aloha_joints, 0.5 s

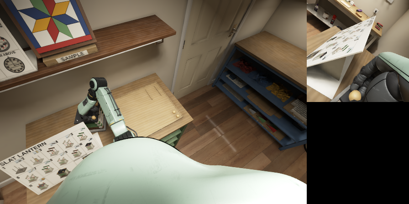R joints -11 27 85 39 -106 -76, 578 221 196, 0 0 -100, -17 98 0, 17, tips 19 37 149, 31 72 150, 8 73 150, -13 52 67. Torso joints 818. Base. Camera 97 -23 936, 52 -18 -83, -33 -95 0
[-0.189, 0.465, 1.479, 0.681, -1.857, -1.328, 0.14, 0.019, 0.037, 0.149, 0.031, 0.072, 0.150, 0.008, 0.073, 0.150, -0.013, 0.052, 0.067, 0.818, 0.000, 0.000, 0.000]

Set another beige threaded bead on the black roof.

[-0.208, 0.306, 1.714, 0.532, -1.629, -0.869, 0.00, 0.022, 0.050, 0.146, 0.030, 0.064, 0.148, 0.007, 0.067, 0.148, -0.013, 0.052, 0.067, 0.818, 0.000, 0.000, 0.000]
